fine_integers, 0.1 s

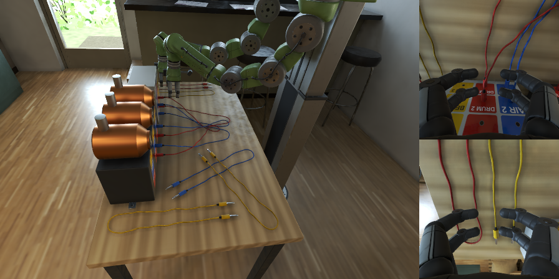R 589 -299 49, 2 0 -100, -3 100 0, 33, tips 18 -24 131, 18 25 130, -18 24 131, -18 -25 130. L 537 -74 108, 6 0 -100, -4 100 0, 34, tips 18 25 131, 18 -25 131, -18 -26 130, -18 25 131. Base. Camera 515 921 672, -14 -74 -66, -99 13 6
58907,-29851,4917,-443,31164,27,3290,1828,-2424,13076,1842,2467,13025,-1842,2429,13069,-1842,-2468,13044,53706,-7354,10817,-637,30781,-47,3425,1825,2492,13122,1842,-2533,13067,-1842,-2562,13046,-1842,2502,13078,0,0,0

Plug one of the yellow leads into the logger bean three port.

62238,-28846,3982,-451,31061,9,3286,1828,-2420,13084,1842,2488,13012,-1842,2483,13077,-1842,-2529,13047,50994,-3683,11015,-1987,30858,26,3325,1826,2441,13099,1842,-2560,13096,-1842,-2481,13043,-1842,2438,13071,-4,1,1
